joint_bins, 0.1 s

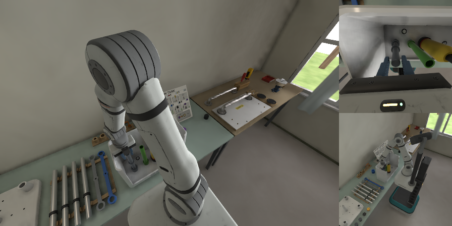R joints -22 18 137 0 25 -163, 384 132 208, 0 0 -100, 9 -100 0, 31. Torso joints 534. Base. Head -32 45. Camera -7 107 848, 60 -37 -71, -53 -85 0

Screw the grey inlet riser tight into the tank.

128 128 128 128 128 128 35 128 128 128 128 128 128
